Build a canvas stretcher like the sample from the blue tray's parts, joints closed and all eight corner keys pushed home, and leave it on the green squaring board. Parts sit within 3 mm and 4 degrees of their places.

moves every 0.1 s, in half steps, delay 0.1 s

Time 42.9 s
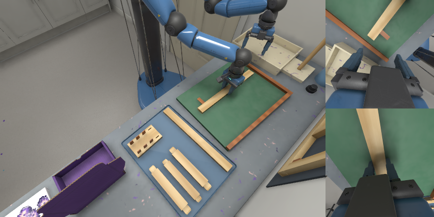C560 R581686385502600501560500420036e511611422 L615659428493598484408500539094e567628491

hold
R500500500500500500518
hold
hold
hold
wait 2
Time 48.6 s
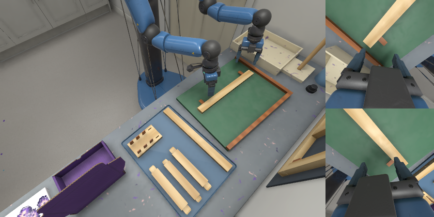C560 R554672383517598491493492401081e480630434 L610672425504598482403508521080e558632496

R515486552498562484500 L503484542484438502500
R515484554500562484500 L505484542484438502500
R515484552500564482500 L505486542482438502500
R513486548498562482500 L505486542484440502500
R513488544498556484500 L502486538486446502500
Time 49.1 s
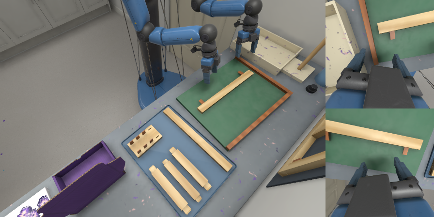C560 R558668395522595478442495419081e475633441 L611669435515595472405505468080e551634507

R510490536500544488500 L502490530488456502500
R506492526500532490500 L502494522492468500500
R504496514500518494500 L502496510496482500500
hold
R500500500
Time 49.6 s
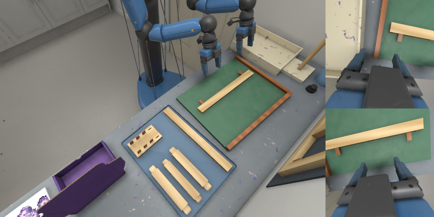C560 R560666403523593470419500441081e473633445 L612666442523593470420500440080e545635513

L500500500
B500499500
B501495500
B502487501
B504478502
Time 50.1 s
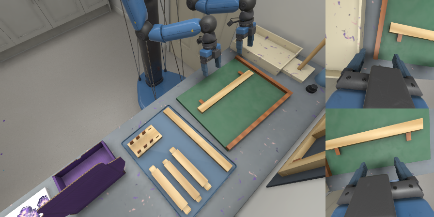C560 R559666402522593470420500441081e473633444 L611667441522593470420500440080e544635513

B506470502
B508462502
B510455503
B511448504
B512443504
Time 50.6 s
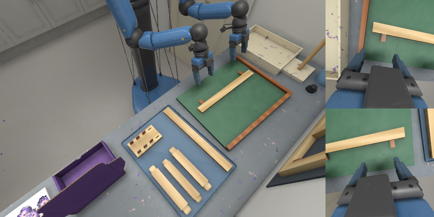C560 R545666385523593470420500440081e458633426 L596667424523593471420500439080e528635495

B513439504
B514436504
B514434505
B514433505
B514433505
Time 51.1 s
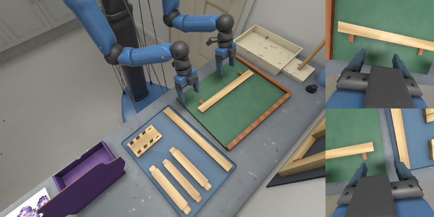C560 R522666358524593471421500438081e435633398 L573667399523593471422501438080e504635469

B514435504
B513437504
B512441504
B511445504
B510451503
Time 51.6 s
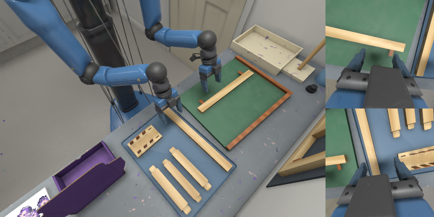C560 R503667335524593471422501437081e417633376 L554666376524593472422501437080e486635447

B509458503
B508466503
B506473502
B503481501
B502490501
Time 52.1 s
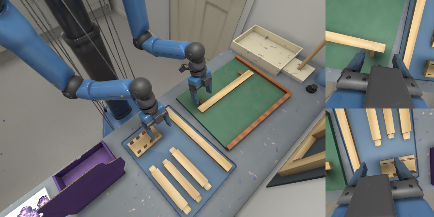C560 R492667320524593472423501436081e404633358 L542667361524593472423501436080e472635430

hold
hold
hold
hold
hold
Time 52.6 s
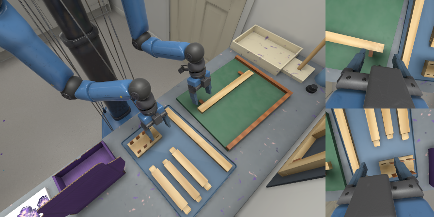C560 R492666319524593471423500436081e403633357 L542667361524593472423500436080e470635429

hold
R526508472502498502470 B500500500
R555518443506498506500
R575522425508498508500
R583524417508498508500
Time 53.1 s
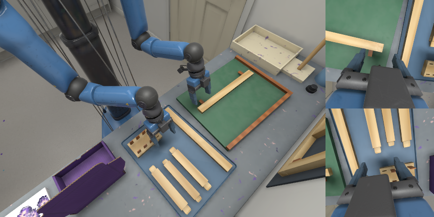C560 R501670309521595475424500435065e415629350 L541666361524593472423501436080e470635429

R579524415508498506500
R571520421508496506500
R557514437506496504500
R541510455504498502500
R522506478
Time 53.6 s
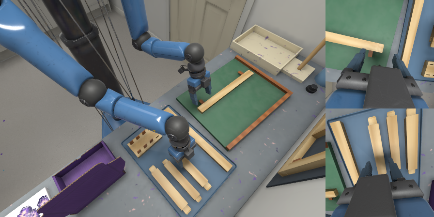C560 R518675290517597482425500434051e435617338 L541667361524593472423501436080e470635429

R508500494500500500500
hold
R500498500
R500504500
R502524502
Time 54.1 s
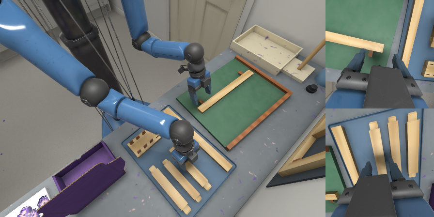C560 R519676289516597482425500434051e439613335 L541667361524593472423501436080e470635429

R502546502
R502550502498500500500
R500544502
R500534502
R500522500
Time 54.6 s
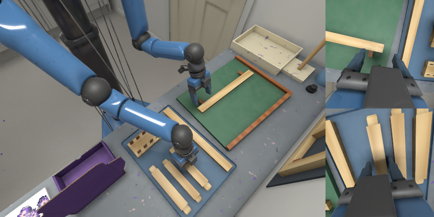C560 R520687289516597481425500434051e440611334 L541667361524593472423501436080e470635429

R500510500
R498504500
hold
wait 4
R502498500
hold
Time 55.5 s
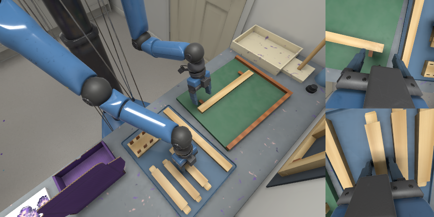C560 R520689289516597481425500434051e441610334 L541667361524593472423501436080e470635429

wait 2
R500500500500500500460
R500500500500500500460
R500500500500500500460
R498500500500500500460
R498498500500500500490
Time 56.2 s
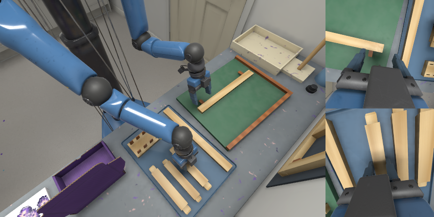C560 R520689289516597481425500434036e442610334 L541667361524593472423501436080e470635429

R500498500500500500490
R500500500500500500490
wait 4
R500462500 L518500518
R498426504 L536500536
R486408518 L538498538
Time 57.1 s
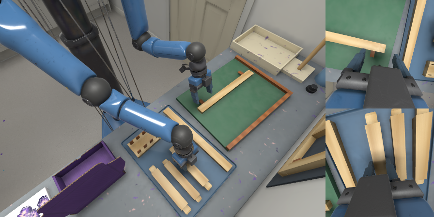C560 R520681289516597481425500434035e439612335 L545667364524593472423500436080e471635428

R468414536 L528498530
R449438561500502500500 L516500518
R433466579 L504500506
R429480581500502502500
R435484575502504502500
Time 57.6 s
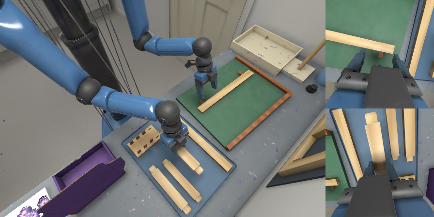C560 R508667303517597481425500434035e427623343 L550667368524593472423500436080e472635428

R449488561
R463492546500502500500
R480494526
R494498508
hold
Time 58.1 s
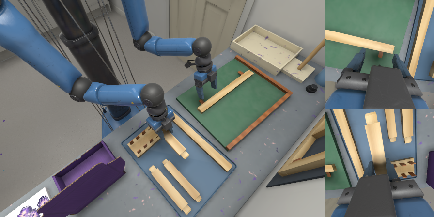C560 R498664316516597481423500436035e415629351 L549667368524593472423501436080e472635428

hold
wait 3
L500500502
hold
hold
L500498500
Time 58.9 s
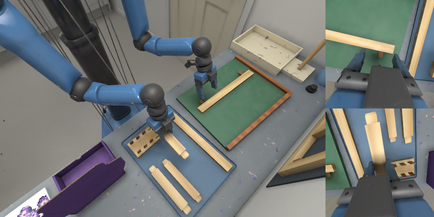C560 R498665316516597481423500436035e416629351 L549667369524593472423501436080e472635428

hold
L500498500498500500500 B499498500
L500500500 B495491500
B489480500
B483470501
B479463501
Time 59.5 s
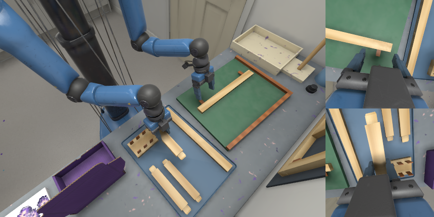C560 R493665315515597481423499436035e411629350 L545668368523593471423499436080e467635427

B477460501
B477459501
B478461501
B481466500
B485474500
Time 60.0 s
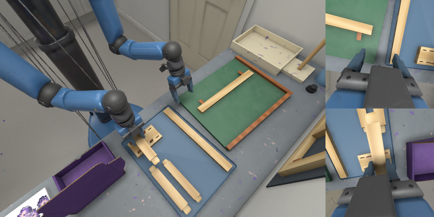C560 R467665310516597481424500435035e387629346 L518666363524593471423500436080e443635423

B490482500
B496492501
hold
hold
hold
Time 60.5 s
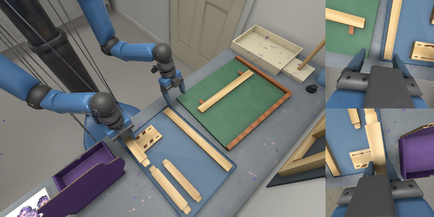C560 R460665309516597481424500435035e378629344 L511666362525593471423500436080e433635421

hold
hold
R466494528514500484500 L474498472506522498460 B500500500
R441490559528500468500 L457500443512546498460
R419486561537500456500 L447502427516560500460
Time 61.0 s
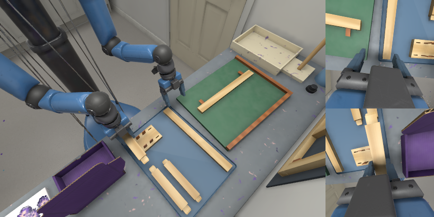C560 R456664313524596488424510436035e374631345 L509667358522593471417502445079e434635421

R407480545543500451500 L441502421518564500460
R404476511541500451500 L439502421518564500464
R414478477537500456500 L441502425518564500500
R430482465530500466500 L443502423518564500500
R450486467522502474500 L443502421518566500500
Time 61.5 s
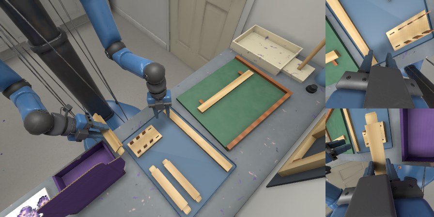C560 R432659317562576520440562449035e342635359 L493668337507598480400508503032e441634411

R472492478512500486500 L443502421518568500500
R490498492504500494500 L441502421518568500500
L443504423518564500500
L445506429516560500500
L461520448510544500500
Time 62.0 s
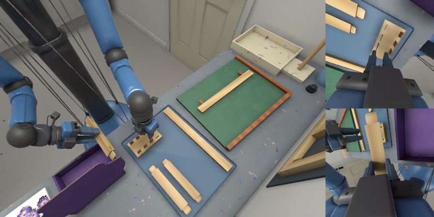C560 R427657314569568525446571454035e342634363 L475669314500600497425502567022e445626388

L480536472506524500500
L494532490502510500500
hold
hold
hold
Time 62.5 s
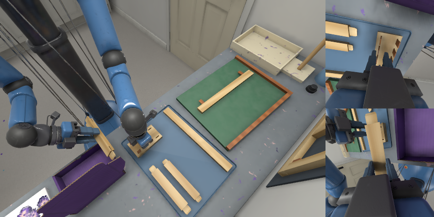C560 R427657314569568525446571454035e341634363 L473675310500600500434500575022e445625384

L502518500
L504538498498498500500
L504540500
R500498500 L502532502
L500518500
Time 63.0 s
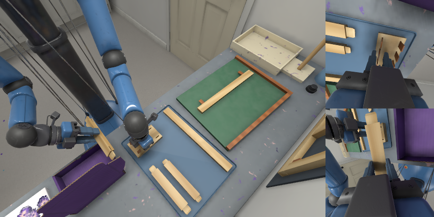C560 R427657314569568525446571454035e341634363 L473682310500600499433500574022e445625385

hold
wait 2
L500500502500500500478
hold
L500498500
hold
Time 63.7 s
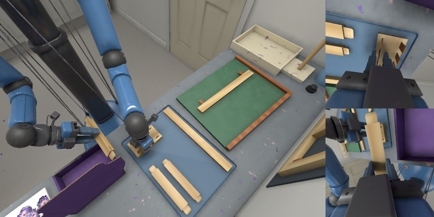C560 R427657314569568525446571454035e342634363 L473683310500600499433501574022e445625385

hold
hold
hold
hold
L500478500
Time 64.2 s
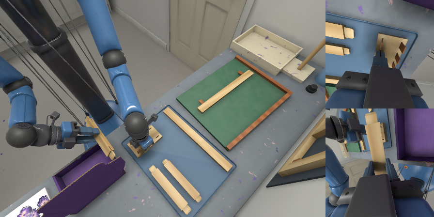C560 R427657314569568525446571454035e342634363 L473683310500600499433501574002e445625385

L500454500502500502500
L496428502502492506500
L490414502502480512500
L480428502502464522500
L474450500502448532500
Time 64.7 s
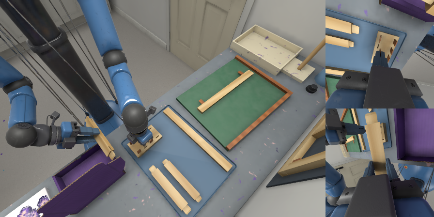C560 R427657314569568525446571454035e342634363 L471665310491600499423493563002e447624383

L472462500500442536500
L472462500500440536500
L472460498500440536500
L472460498500440536500
L472460498502442536500
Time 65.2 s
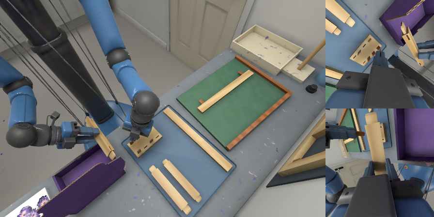C560 R427657314569568525446571454035e342634363 L463655310462591486408463513002e450624386

L474460496504444536500
L476460496504442536500
L478460494502442536500
L476462494502444534500
L476470492502448532500
